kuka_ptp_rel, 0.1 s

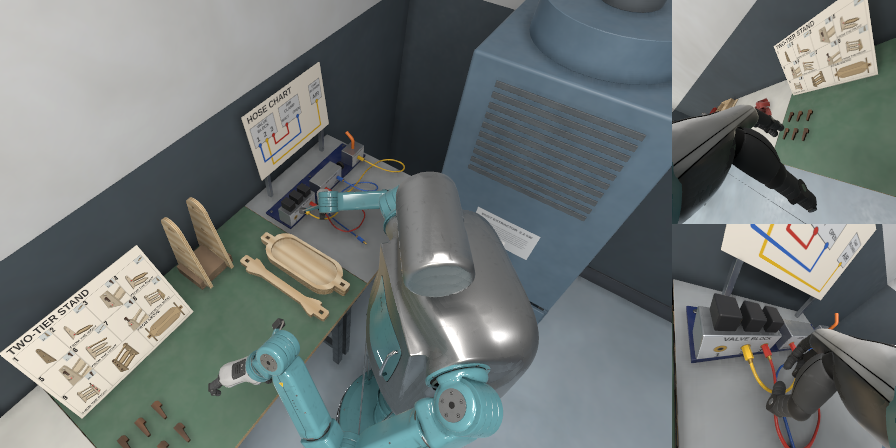R joints -34 36 28 114 3 -87 94, 203 -598 91, 7 -8 -99, -13 -99 7, 13, tips 17 27 106, 17 66 108, 7 44 74. L joints 45 8 -41 113 11 -112 45, 469 62 286, 0 0 -100, -100 0 0, 96, tips 15 12 123, 21 -106 124, 4 -106 125. Torso joints 458. Base. Camera 294 417 1315, -9 -61 -79, -99 15 0

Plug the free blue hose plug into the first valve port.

R: PTP_REL {A1 -4.52, A2 -0.08, A3 1.73, A4 1.63, A5 1.33, A6 5.44, A7 -3.44}
R: GRIP(12.6)
